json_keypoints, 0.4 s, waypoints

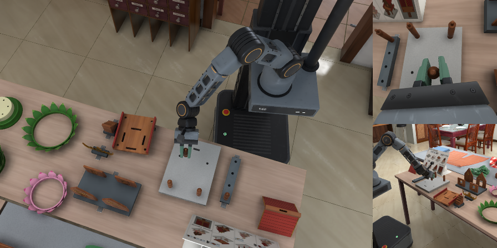R 447 -373 823, 77 2 -64, 2 -100 -1, 19. Base. Camera 920 -325 2065, -44 -4 -90, -9 100 0
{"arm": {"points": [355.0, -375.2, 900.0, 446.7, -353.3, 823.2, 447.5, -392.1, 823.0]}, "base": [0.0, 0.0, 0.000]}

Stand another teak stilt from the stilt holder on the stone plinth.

{"arm": {"points": [341.5, -400.0, 869.9, 433.7, -389.9, 793.1, 433.6, -410.3, 793.0]}}
